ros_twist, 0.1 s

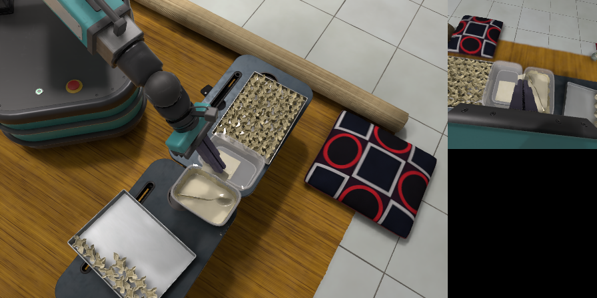R 560 403 336, 37 39 -84, 73 -69 0, 2. Camera 904 293 1197, -41 14 -90, 22 98 5

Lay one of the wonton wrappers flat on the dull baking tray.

twist: {linear: {x: 0.186, y: -0.164, z: -0.001}, angular: {x: -0.01, y: -0.02, z: -0.13}}
gripper: {position: 0.003}
